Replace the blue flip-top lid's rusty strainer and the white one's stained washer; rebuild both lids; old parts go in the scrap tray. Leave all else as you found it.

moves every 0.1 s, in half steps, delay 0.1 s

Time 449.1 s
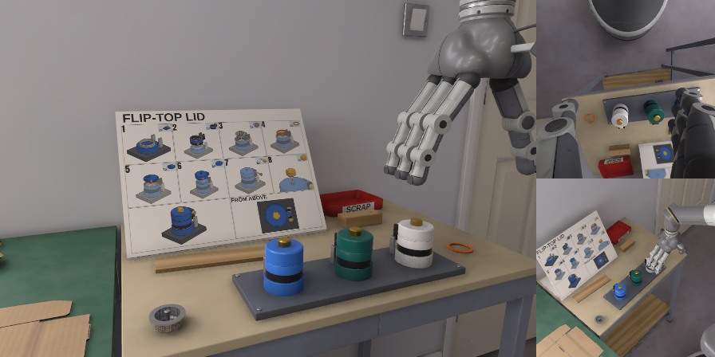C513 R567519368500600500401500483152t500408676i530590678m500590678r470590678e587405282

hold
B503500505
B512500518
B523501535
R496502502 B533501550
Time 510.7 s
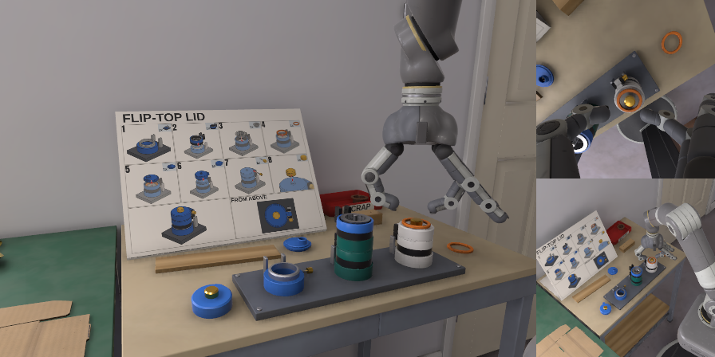C513 R565547399502600499595498468044t500464658i530622659m500532660r470621660e545416325

R503506501
hold
Rr500503497
R500500500
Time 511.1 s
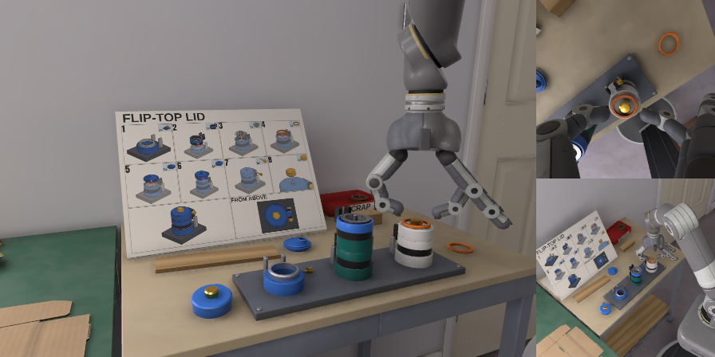C513 R566548399502600499594498467044t500464658i530622659m500532660r470620661e544417326

R500502500r500503497
R500510500r500503497
R501516502r500503497
R501516502r500507494
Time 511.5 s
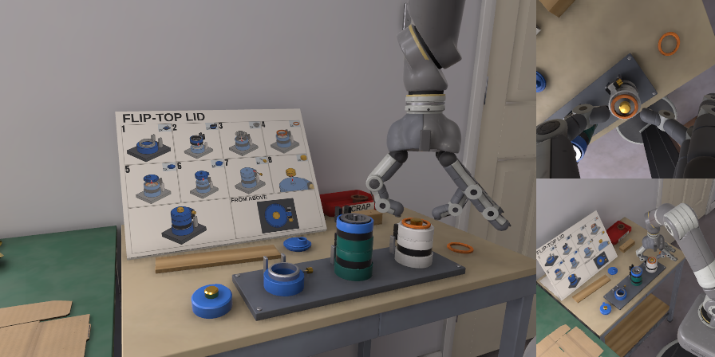C513 R566550399502600499594498467044t500464658i530622659m500532660r470618663e544418327

R500510500
R500504500r500508493
Rr500503497
hold
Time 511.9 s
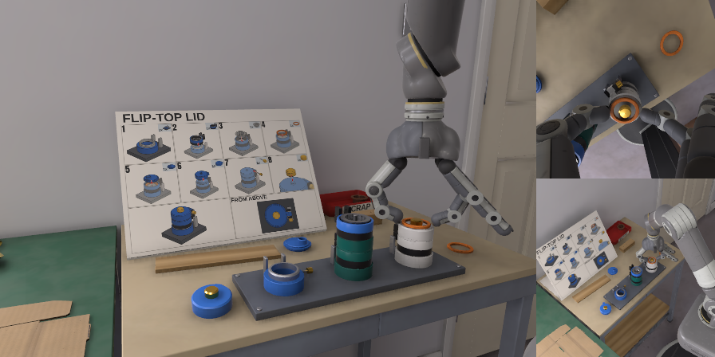C513 R566551400502600499594498467044t500464658i530622659m500532660r470625657e544418328

Rt500502500i500502498m500495500
Rt500503500
Rm500495500
Rt500506500m500495500
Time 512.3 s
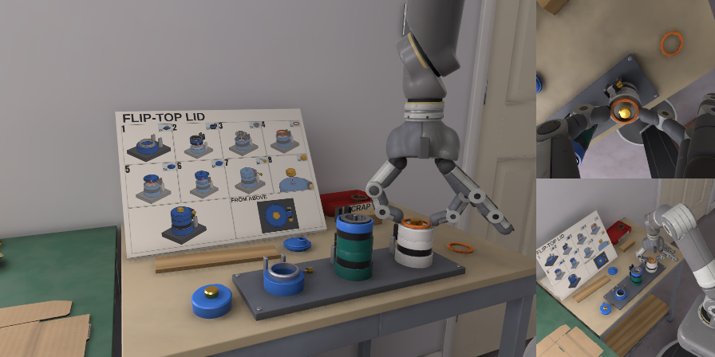C513 R566551400502600499594498467039t500466658i530622660m500528660r470625657e544418328

Rt500501500m500499500
Rt500503499i500502498m500496498r500498502
Rt500503498i500499500m500494497r500493506
Rt500504498i500498502m500493497r500493506
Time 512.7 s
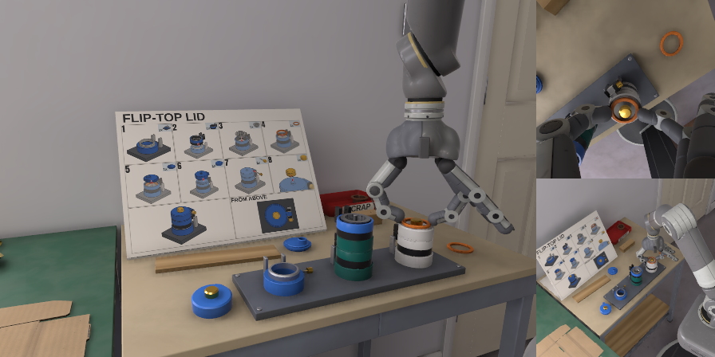C513 R566551400502600499594497467037t500467658i530621661m500528661r470624658e544418328

Ri500498502r500492506
Rt500505498i500498501m500492497r500492506
Rt500506498i500497502m500491497r500492506
Ri500496503m500490496r500492505
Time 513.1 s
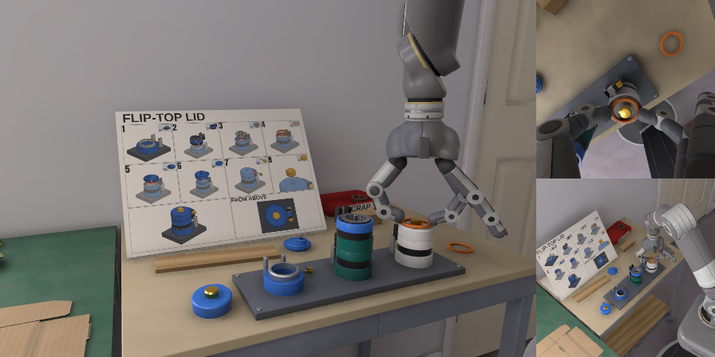C513 R566551400502600499594498467037t500467658i530616665m500528660r470614665e544418328

R500496500t500507497i500492505r500492505
R499490498i500492505m500489495r500492505
R495478498i500492505r500492505
R487466496i500492505r500493504
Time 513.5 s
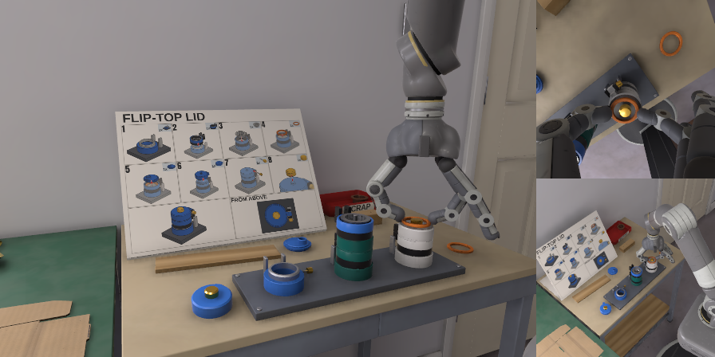C513 R566550399502600499594498467037t500467658i530608670m500528660r470605672e544417326

R465456488i500492504
R442454478
R422464470i500496502r500497501
R414478467i500495502
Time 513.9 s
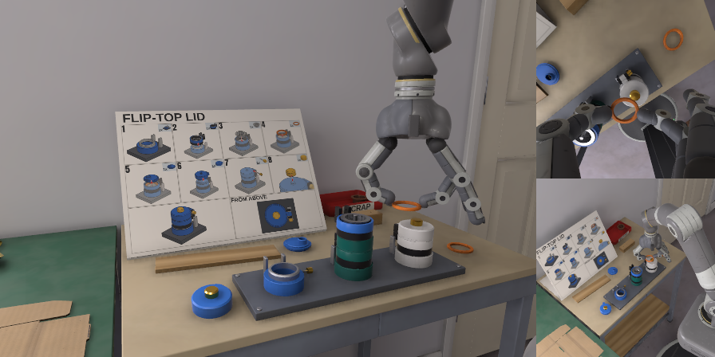C513 R556540396502600499594498467037t500467658i530599674m500528660r470599675e543412316

R415494469
R423504471500500500500r500498501
R447512480
R472514489
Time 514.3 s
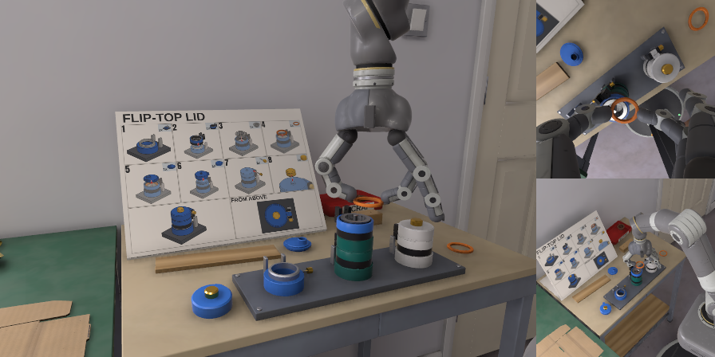C513 R538540389503600500594497467037t500467658i530595676m500528660r470596676e539411311

R489510496
hold
hold
R502500499
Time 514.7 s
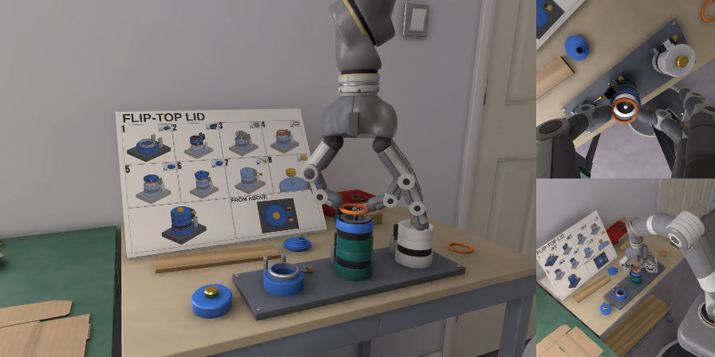C513 R536541389502600499594497467037t500467658i530595676m500528660r470595676e538412311

R502502499
R500510500
R500518500
R501514502
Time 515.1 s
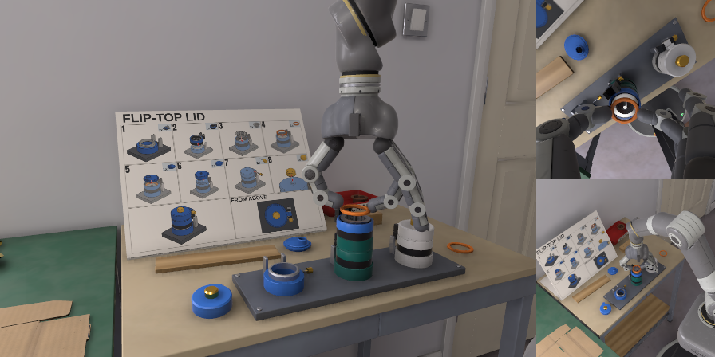C513 R536543388502600499594497467037t500467658i530595676m500528660r470595676e537413312

R500506500t500505498m500492497
R500502500t500502499m500497499
Rt500499500m500501500
Rt500498500m500502500
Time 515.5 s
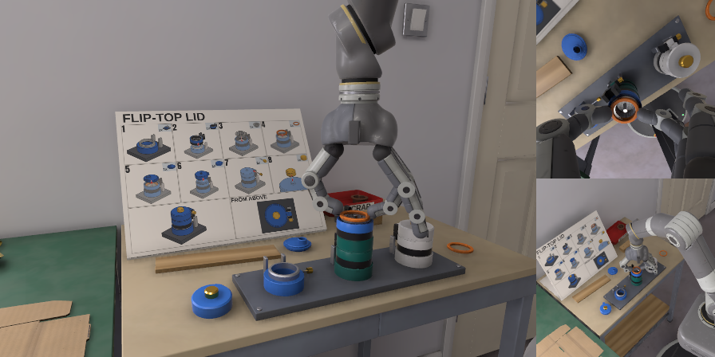C513 R536544389502600499594498467037t500467658i530595676m500528660r470595676e537413312

Rt500496500m500504500
Rt500494503i500510495m500509504r500510495
Rt500491510i500519489m500513512r500517491
Rt500491511i500520488r500522486
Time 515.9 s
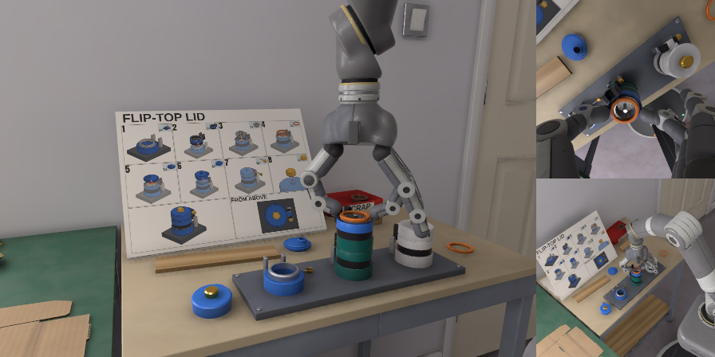C513 R536544389502600499594498467052t500461662i530603672m500537666r470604672e537413312

Ri500519488
Rt500496504i500513491r500512490
Rt500496502i500508494r500508493
Rt500499500i500504497r500506495
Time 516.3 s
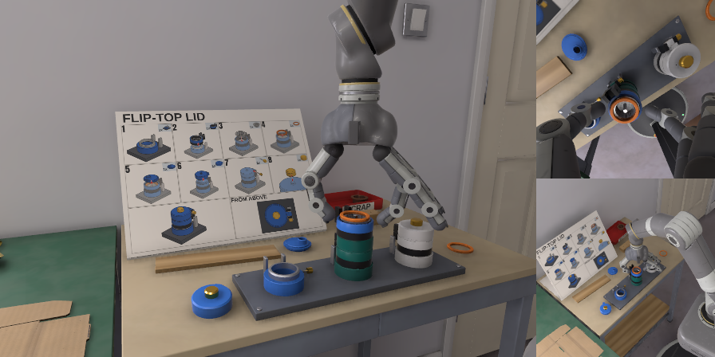C513 R536544389502600499594498467065t500454671i530623659m500542672r470621660e537413312

Rt500502499
hold
Ri500501499
Rt500501499i500502498
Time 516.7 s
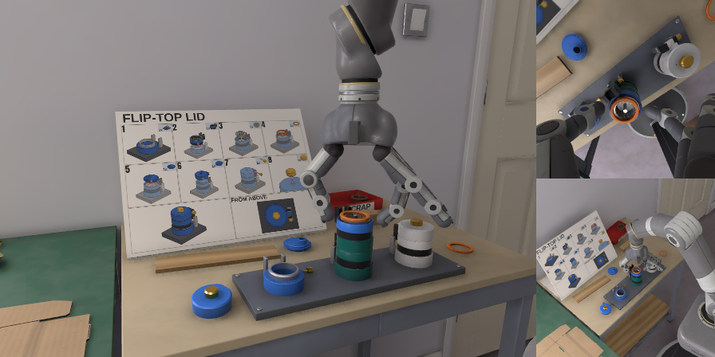C513 R536544389502600499594498467064t500455670i530623659m500542672r470625657e537413312

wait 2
R500512500501502502500
R500524500503502505500
R500522500
R502512499
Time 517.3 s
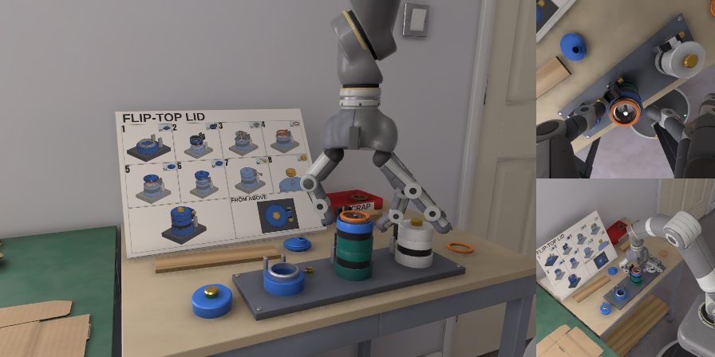C513 R536548389500600500594500466064t500455670i530623659m500542672r470624657e537414314

hold
hold
hold
Rt500504495i500502498m500495493
Rt500505492
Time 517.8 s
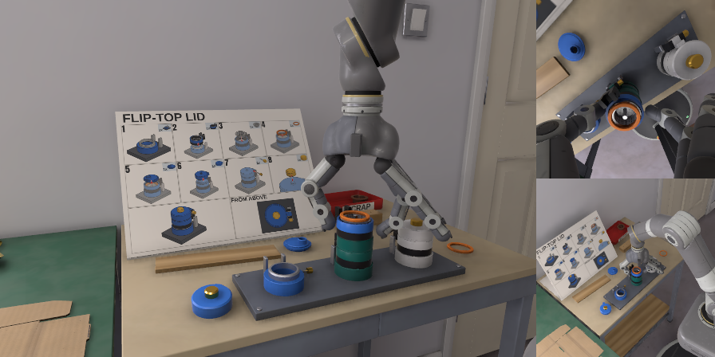C513 R536549389500600501594500466061t500456669i530623659m500541671r470624657e537414314

Rm500496493
Rt500502496m500498496
Rt500503504i500501499m500493500r500498502
Rt500507504i500498502m500485498r500494505
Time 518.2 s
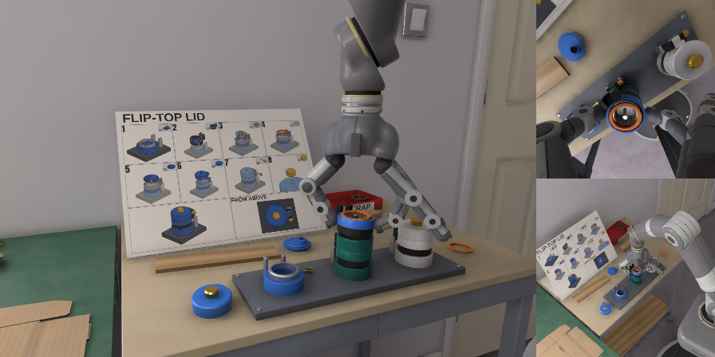C513 R536549389500600501594500466054t500460663i530622660m500538665r470624657e537414314

Rt500511502i500494505m500480496r500493506
Rt500513499i500492506r500492506
Rt500515494i500492506m500482492r500492506
Rt500515493i500494504r500492506
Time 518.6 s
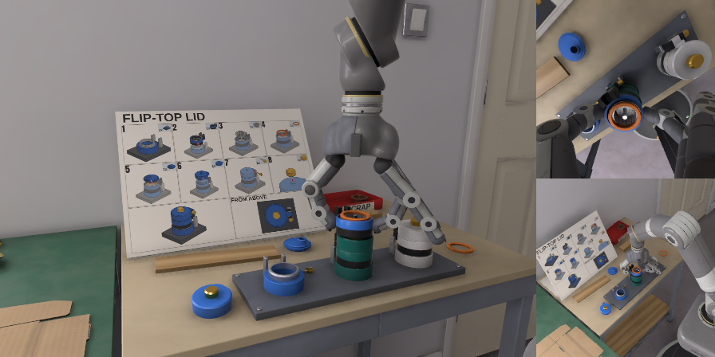C513 R536549389500600501594500466051t500460668i530611668m500534665r470615664e537414314

Ri500498501r500492505
Rt500513494r500492505
Ri500502498r500492505
R500496500r500492505
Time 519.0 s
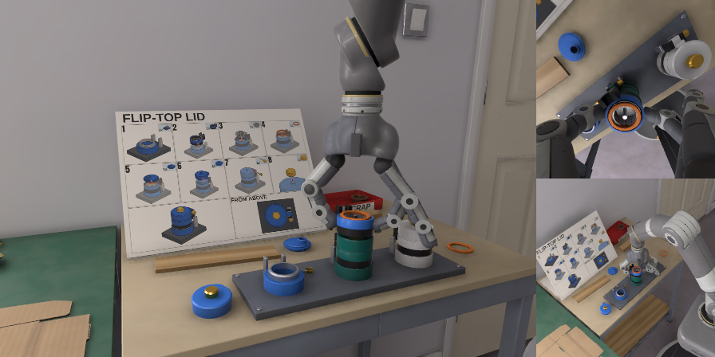C513 R536549389500600501594500466051t500461665i530603673m500535664r470606671e537414314

R500492500r500492504
R500486500r500493503
R500482500
R500478500r500496502
